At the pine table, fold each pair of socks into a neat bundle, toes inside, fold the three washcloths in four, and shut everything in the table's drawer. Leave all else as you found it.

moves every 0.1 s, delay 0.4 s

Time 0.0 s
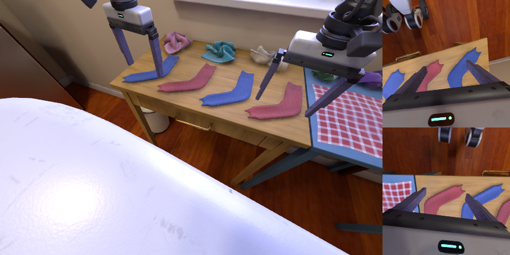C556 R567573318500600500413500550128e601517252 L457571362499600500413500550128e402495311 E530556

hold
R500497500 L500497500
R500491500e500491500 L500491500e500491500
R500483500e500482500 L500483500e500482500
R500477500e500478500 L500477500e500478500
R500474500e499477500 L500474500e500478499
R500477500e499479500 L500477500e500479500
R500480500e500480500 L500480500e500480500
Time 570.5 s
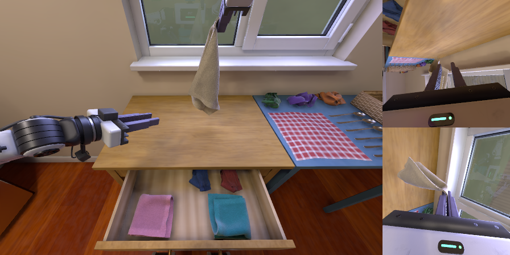C545 R521517371501567574500426567003e583495286 L466577338559543569424501565030e365544249 E500545

hold
hold
hold
hold
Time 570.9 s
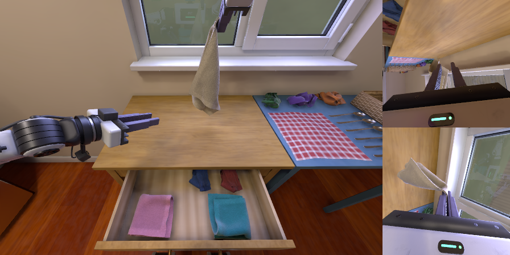C545 R521517371501567574500426567003e583495286 L466577338559543569424501565030e365544249 E500545

hold
hold
hold
hold
hold
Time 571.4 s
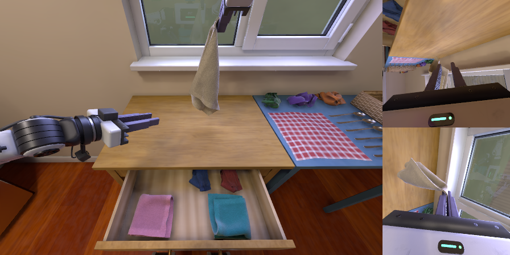C545 R521517371501567574500426567003e583495286 L466577338559543569424501565030e365544249 E500545

hold
L501496504500504500500
L502492507501507500503
L503488510501509499500
L504487511501511499500
L505486513501512499500
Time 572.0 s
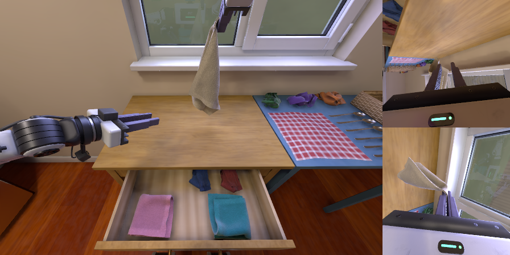C545 R521517371501567574500426567003e583495286 L466577338559543569424501565030e365544249 E500545

L507487514501513499500e506504515
L509487513501514499500e509510519
L511488513501515499504
L512488513501516499500
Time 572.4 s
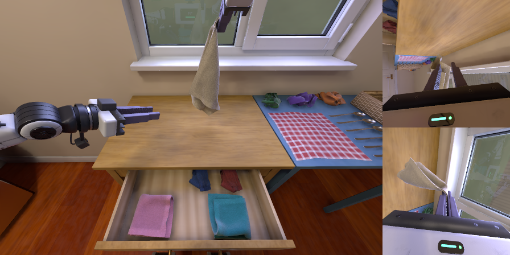C545 R521517371501567574500426567003e583495286 L467572342568541561433500574033e366541251 E500545

L513489513501516498500
L514492513502516498500
L516494514502516499500
L520496516501515499500
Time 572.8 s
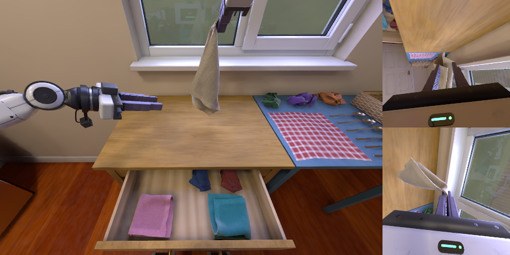C545 R521517371501567574500426567003e583495286 L471567349580540545450501587037e370544260 E500545

L523496516500514498503
L525497513500514498500
L525498510501512499500e537495530
L524500506501508500500
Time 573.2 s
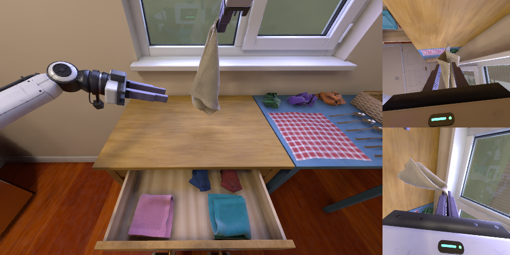C545 R521517371501567574500426567003e583495286 L477563354590537524474500597037e380549274 E500545

L522502502500505500500
L520505500
L519506500
L517508500
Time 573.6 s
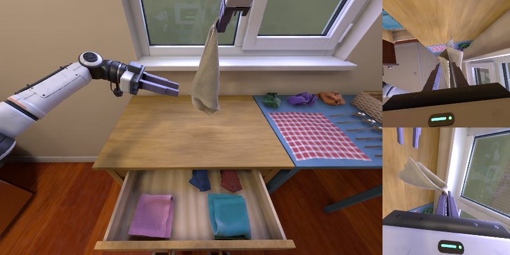C545 R521517371501567574500426567003e583495285 L488561360594534504496500600040e397549288 E500545

L514507501
L508504501
hold
L499500500
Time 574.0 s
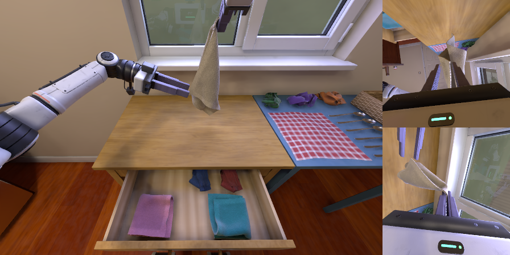C545 R521517371501567574500426567003e583495285 L497563360594534499501500600040e404549293 E500545

hold
L500500500500500500491
hold
L501501501500500500480
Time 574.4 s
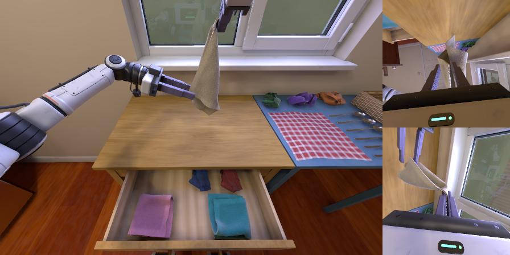C545 R521517371501567574500426567003e583495285 L501565361594534500500500600040e406551293 E500545

hold
L501500501500500500489
L501500501
L501500501
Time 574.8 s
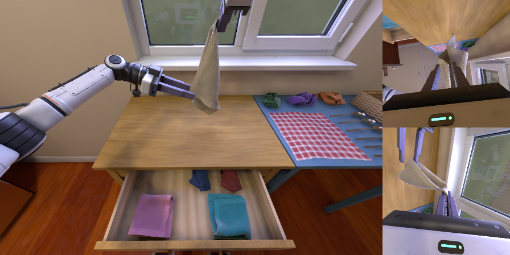C545 R521517371501567574500426567003e583495286 L501565361594534500500500600032e406551293 E500545

hold
hold
L500500500500500500495
L500500500500500500495
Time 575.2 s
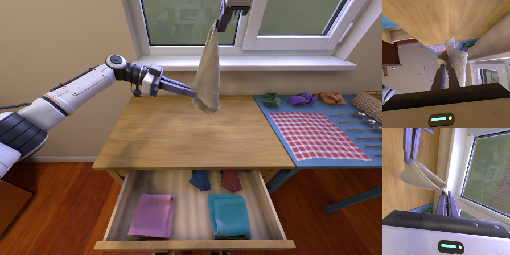C545 R521517371501567574500426567003e583495286 L502565361594534500500500600011e407551294 E500545

hold
hold
hold
hold
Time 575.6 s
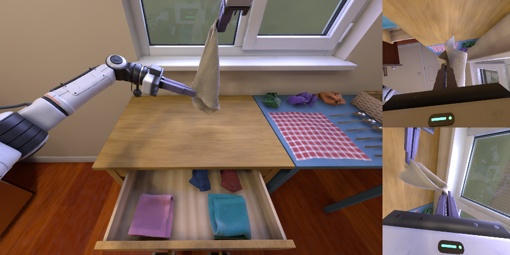C545 R521517371501567574500426567003e583495286 L502565361594534500500500600004e407551294 E500545

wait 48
R501501497 L497499497502499503500
R503502494499500499500 L494498494503498506500
R504502491498501499500 L491497492503498508500
R504502489498501499500 L490497491504498509500e482484492
R505504488498501499500 L489496490505497510500e481480492
R505504487497501499500 L488495489505496511500
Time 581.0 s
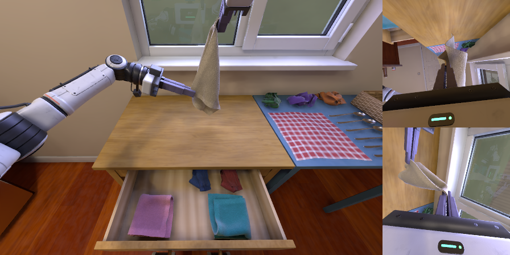C545 R521517370501567574500426567003e583495285 L501565361593536501500499600004e406550293 E500545

R505505487497502499500 L487494489505496512500
R505506486497502499500 L486494488505497513500
R507507485497501498500 L485493487505497514500
R508508484497501498500 L485491487506496514500
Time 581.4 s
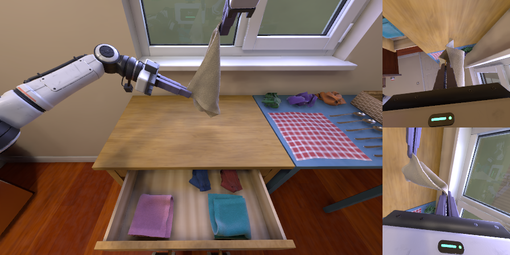C545 R523518366503569572500428569003e585495284 L497564357587548507496492600004e398544290 E500545

R507509483496502499500 L485490487506496514500
R506510483496502499500 L484490487506496515500
R506511483497502498500e506497495 L485489487506496515500
R506512483497501498500 L486489487506496515500
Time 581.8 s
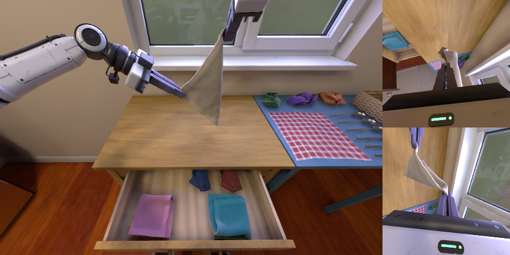C545 R526521360505572569499430572003e587494283 L491561352576563517493483598004e391534286 E500545

R505512482496501498500 L486488487506496515500
R505513483496502499500 L487487488506496514500e503474494
R503513483496502499500 L488486488506496514500
R502513483497501498500 L489487488506496514500
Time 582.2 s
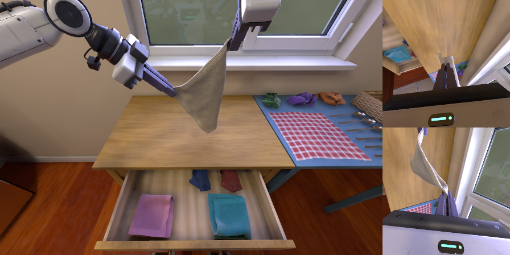C545 R528525352509575566500434575003e590494281 L484556346559576528491472595004e388524282 E500545

R501512483497501498500 L490488489506496514500
R501512484496502499500 L491489490505496513500
R501511486497501499500 L493489490505496512500
R500510487497501499500 L493490490505496512500
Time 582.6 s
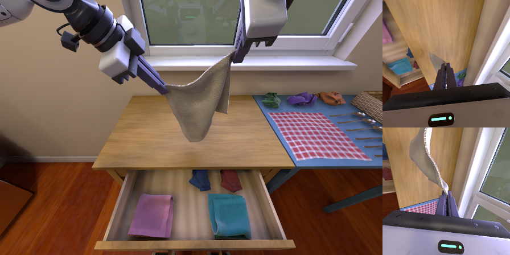C545 R530531344512578562500438578003e592494280 L478550340539583539492460592004e388513279 E500545

R500509487497501499500 L494491490504497511500
R499508488498501499500 L495492492504497510500
R499507490498501499500 L496493493504497509500
R499506492498501499500 L497494494503498507500
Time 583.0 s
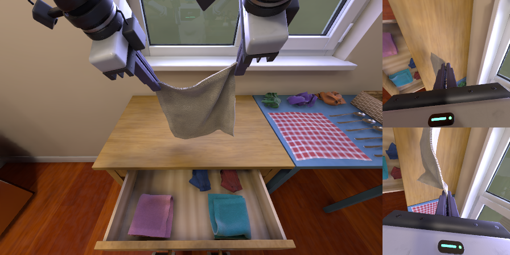C545 R531536337515580559500441581003e593495280 L474545336520585549495451587004e393505278 E500545

R499504495 L498496497501499504500
hold
L500500500
hold
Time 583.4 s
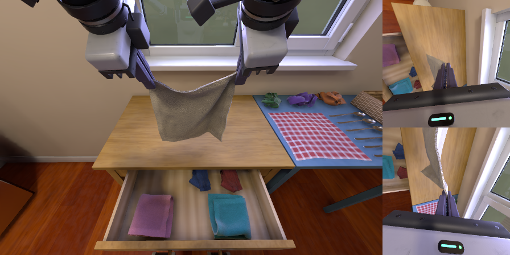C545 R531540332517581556500443582003e592495280 L472541332504584555499445584004e398498278 E500545

hold
hold
L501501500
hold
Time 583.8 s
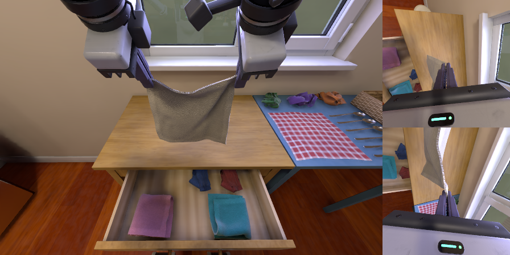C545 R530541331518582555500444583003e592495281 L471540331500583556500444583004e399496278 E500545

hold
hold
hold
hold
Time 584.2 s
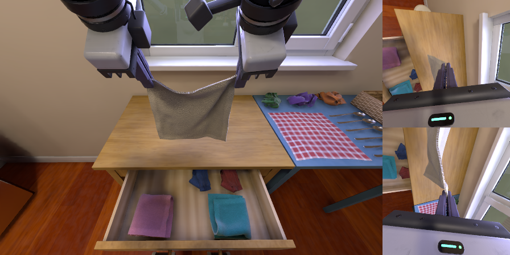C545 R530541331518582555500444583003e592495281 L472540331500583556500444583004e399497278 E500545

hold
hold
hold
hold
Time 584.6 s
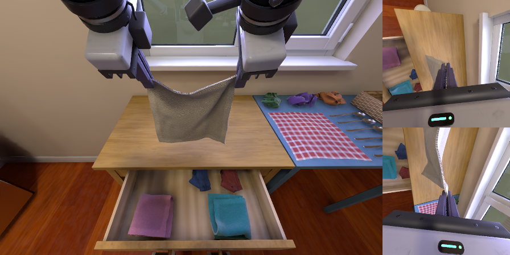C545 R530541331518582555500444583003e592495281 L472541331500583556500444583004e399497278 E500545

hold
hold
hold
hold
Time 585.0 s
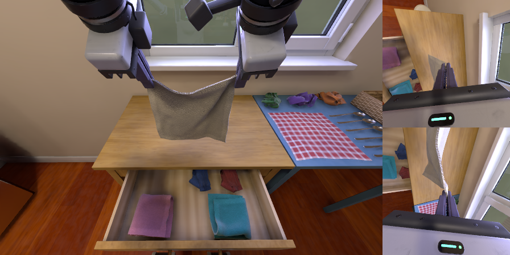C545 R530541331518582555500444583003e592495281 L472541331500583556500444583004e399497278 E500545

hold
hold
hold
hold
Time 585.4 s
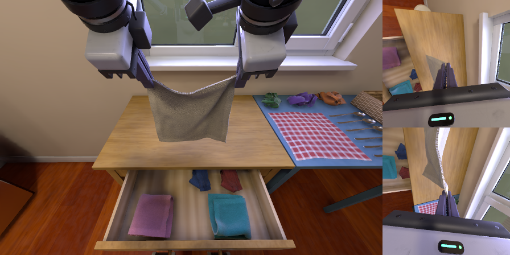C545 R530541331518582555500444583003e592495281 L472541331500583556500444583004e399497278 E500545

hold
hold
hold
hold
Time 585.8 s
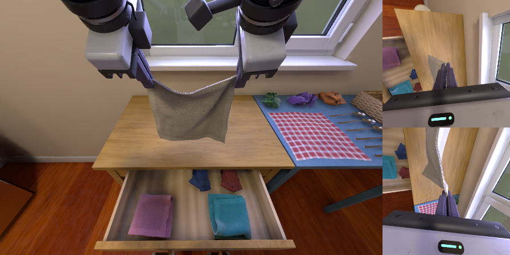C545 R530541331518582555500444583003e592495281 L472541331500583556500444583004e399497278 E500545

hold
hold
hold
hold
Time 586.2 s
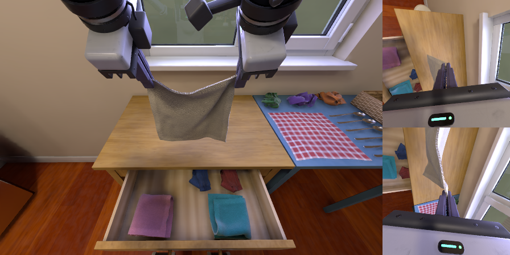C545 R530541331518582555500444583003e592495281 L472541331500583556500444583004e399497278 E500545

hold
hold
hold
hold
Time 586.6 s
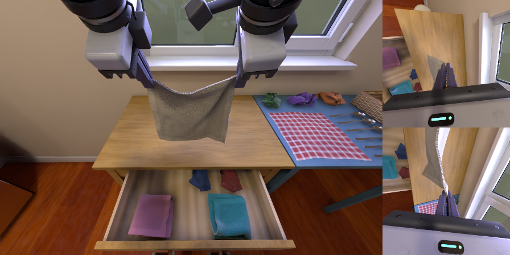C545 R530541331518582555500444583003e592495281 L472541331500583556500444583004e399497278 E500545

hold
R499501493 L498502493
R498503487 L497503487
R498504483 L496504483
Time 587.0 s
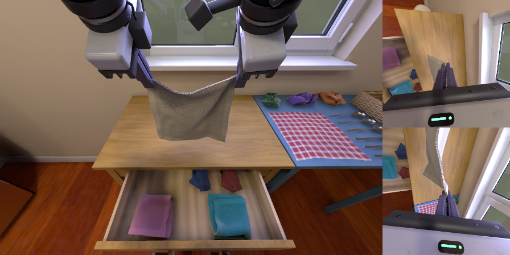C545 R530541331518582555500444583003e592495281 L472541331500583556500444583004e399497278 E500545

R498505482 L495505482e493497492
R499506481 L495507481
R499507479e501495495 L496507479
R499509478e500490492 L497508478
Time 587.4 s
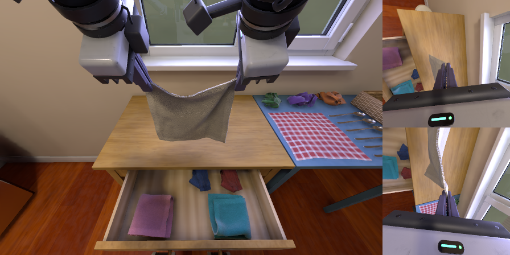C545 R530541327518581555500444583003e592494280 L471541327501583556500444583004e398497277 E500545

R499510477499500500500e500487490 L498510477
R499511473496500500500e499491493 L499512474498500501500
R500513471494500500500e499496497 L499513471495500501500
R500516473493500500500 L500515473493500500500
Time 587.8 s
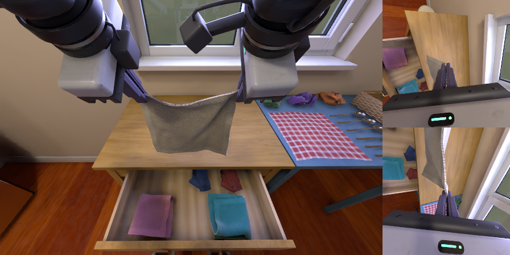C545 R529544318518581555500444583003e593493279 L469544318501583556500444583004e395496274 E500545

R500519478493500500500 L500519478493500500500
R499526489495500500500 L500526489495500500500
R500530500 L500530500
R500523509500500500500 L500523509500500500500
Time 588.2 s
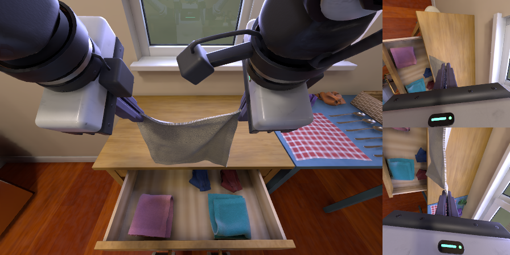C545 R529550307518584551500448585003e592489276 L468550307500585552501448585004e394495273 E500545

R500512516502500501500 L500513515502500500500
R500505525504500501500 L500505524504500500500
R500503533505500500500 L501502533505500500500e498505503
R500502538505500500500e500506504 L500502539505500500500
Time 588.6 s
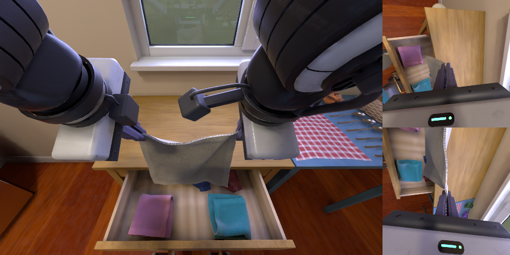C545 R529561303518587547500453588003e591492279 L468561303500588548501452588004e394499275 E500545

R500502540505500500500e500506504 L500502540505500500500
R500503537505500500500e499507505 L500503537505500500500
R500505534505499500500e499509506 L500505534505500500500
R500507532505499500500e499512508 L501508532505501500500
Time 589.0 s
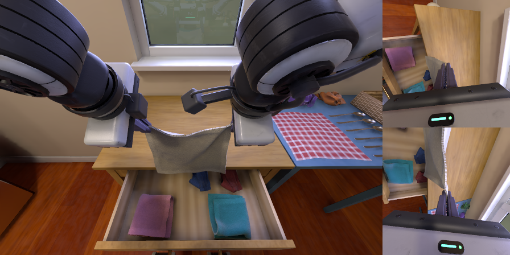C545 R529564315518584551500448585003e592496282 L469564315500585553500447585004e394502278 E500545

R500510531505500500500e499515509 L501509531505501500500
R500511530505500500500 L500511529505500499500
R500511528504500500500 L500511528505500499500
R500511526504500500500 L500511526504500500500
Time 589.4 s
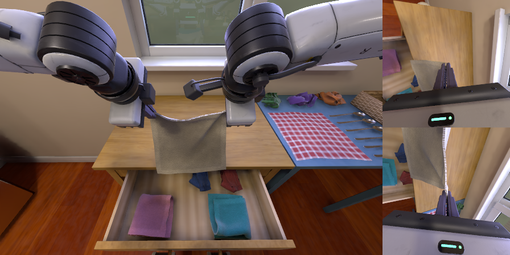C545 R529566331518580557500442582003e591499284 L469566332500581558500442581004e395505280 E500545

R500512525 L500512525
R500512523502499501500 L500512524
R499512522 L500512522501500500500
R500512520 L501512520
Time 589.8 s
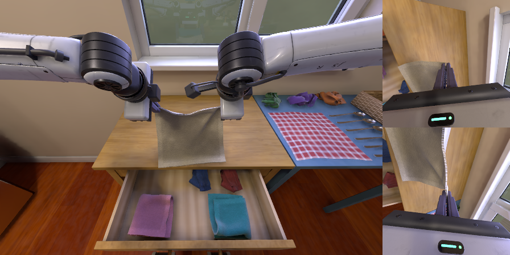C545 R529570344518577561500438578003e590505288 L469570345500577563501437577004e396510283 E500545

R500513519 L500512518
R500512517 L500512517
R500511515 L500511515e504504504
R500510514 L500511514e505503504
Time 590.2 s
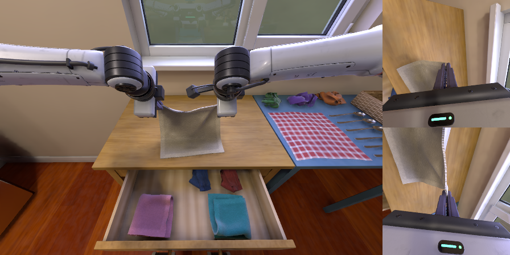C545 R529576355517576563500436577003e588509291 L469576355500577564501436577004e398514287 E500545

R500509512 L500509512
R499505507 L500505506
hold
R500500499 L500500500
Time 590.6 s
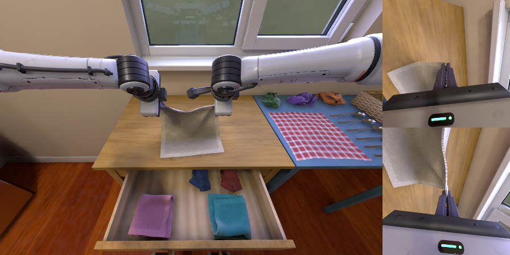C545 R529581362517576563500436577003e586513293 L469581362500577564501436577004e401517289 E500545

L500500500
hold
hold
hold
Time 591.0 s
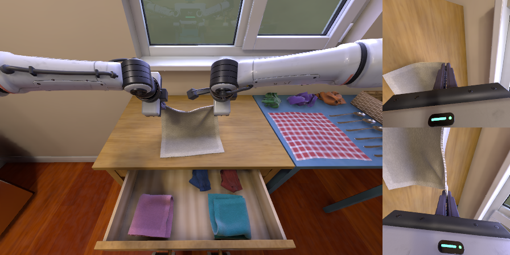C545 R529583365517576563500436577003e585515294 L469583365500576565501435576004e402518290 E500545

L500499500
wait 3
R499502497501499500500 L498503496500499500500
R498505494501498501500 L497505491500498499500
R498507492500497501500 L497507488500498499500
R498508491500496501500 L497508487500497500500
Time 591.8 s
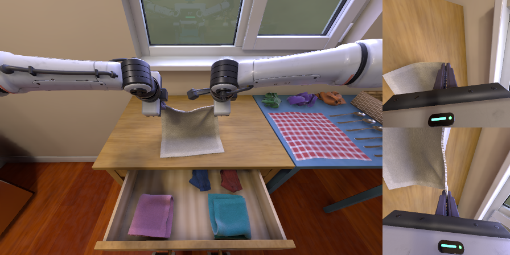C545 R529583364517576563500436577003e585515294 L469583365500576565501435576004e402518290 E500545

R498509490500496501500 L498510485500497500500
R499510489500497501500 L499510484500497500500
R500510487 L499510483
R502511485500499500500e505500498 L501511482500499500500
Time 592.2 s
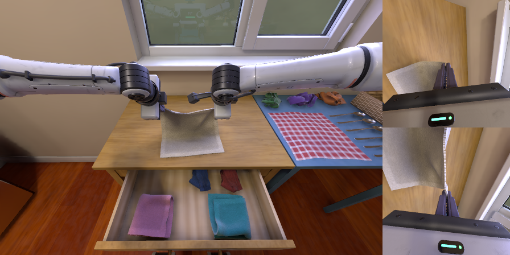C545 R528585362514575564498436576003e587516294 L468585361499576565498435576004e400519290 E500545

R502511484500498500500 L502512480499498500500
R502511483500498500500 L502512480
R502513483 L502512481500499500500
R502513483500499500500 L502513481500499500500e505504503
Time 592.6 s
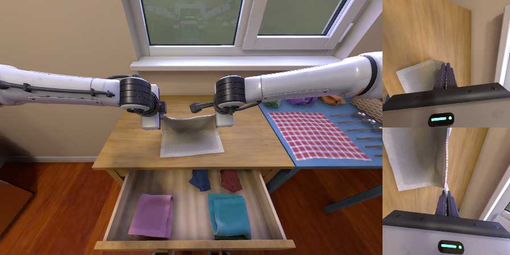C545 R528589357511576565496435576003e590518293 L467589354497576565495435576004e400521290 E500545

R502514483 L502514481e505503503
R502515483 L502514482
R501515483 L501515484
R501515484 L501516485
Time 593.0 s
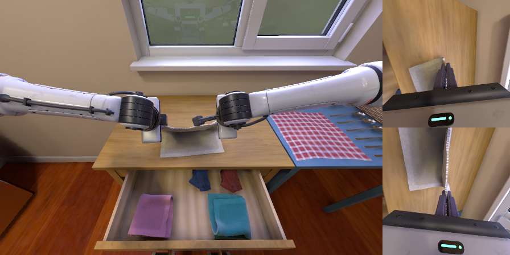C545 R529595350509576565494435576003e592519292 L468595346495576564494436576004e400523290 E500545

R501515486 L502515485
R501514487 L502514487
R501513488501500500500 L501513489501499500500
R501512490502500500500 L500512490502499500500
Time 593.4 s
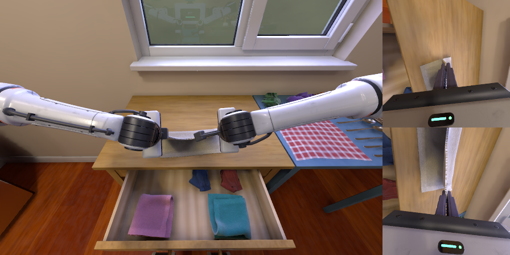C545 R530601342509576565494435576003e593522292 L469601338495577564493436576004e401525291 E500545

R501511492502500500500 L501511491502500500500
R500509494502500500500 L501509494502500500500
R500505496 L500505496
hold
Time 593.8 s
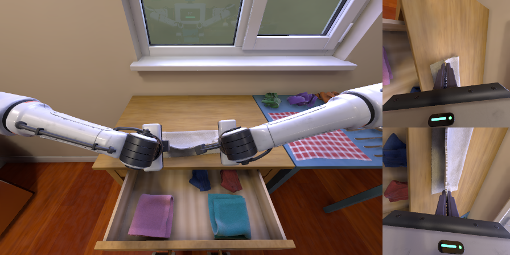C545 R530607336509575565494435576003e593526293 L469607332495576565493435576004e403530293 E500545

L500500500
hold
hold
hold
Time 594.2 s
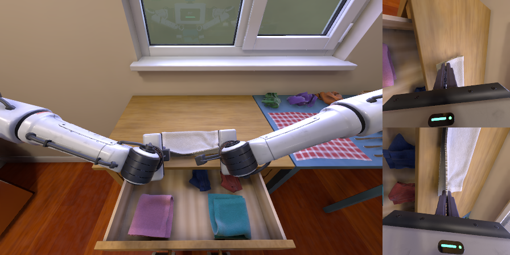C545 R530611333508573567494433574003e592529294 L470611329494574567493433574004e404533294 E500545

R500500500500500500515 L500500500500500500515
hold
hold
hold
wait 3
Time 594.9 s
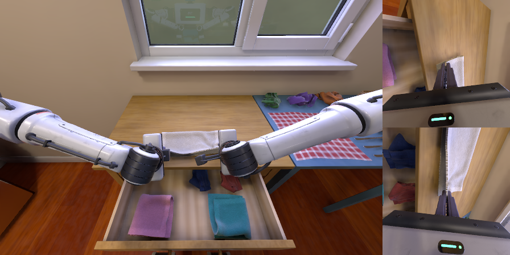C545 R530611333509574567494433574003e592529294 L470611329494574567493433574004e404533294 E500545

hold
R500500497 L500499497
R501498491 L501498491e502498501
R501496487500500500503e499496500 L501497487500500501503e503497502
R501495486e499495500 L501495486e504496503
R501494489500499499505e501494500 L501494489500499499505
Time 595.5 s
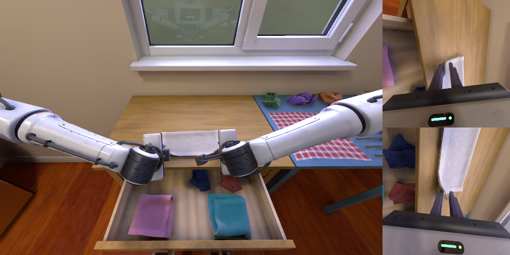C545 R530611333509574567494433574018e592529294 L470611329494574567493433574019e404533294 E500545

R501493493499497498500 L501493492499498498500
R501490496496494497503 L500490496497496496507
R501487498494491496500 L500486498495493494500
R500484499493489495503 L500484499494491493504
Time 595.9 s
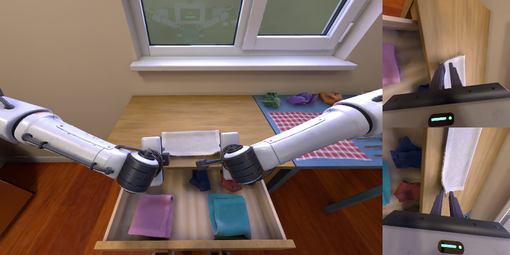C545 R531610328508573567494433574018e592528294 L470610324494574567493433574019e406532294 E500545

R500484499492488494500 L500485500494490492500
R499487500492487494500 L500488500494489492500
R499493500493486495500 L500493500494487493500
R499497501494485496504 L500496500494486494503
